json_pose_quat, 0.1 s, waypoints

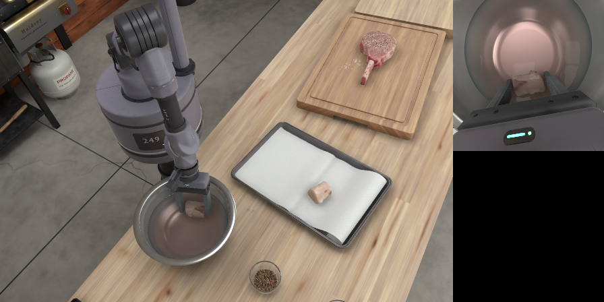R 439 84 944, 27 -6 -96, -39 -92 -5, 73. Camera 1058 165 1994, -62 5 -79, 20 98 -10
{"arm": {"position": [0.439, 0.084, 0.944], "rotation": [0.001, 0.970, -0.199, 0.138], "gripper": 0.073}}

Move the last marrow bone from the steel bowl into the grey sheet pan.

{"arm": {"position": [0.440, 0.084, 0.945], "rotation": [-0.005, 0.971, -0.195, 0.140], "gripper": 0.045}}
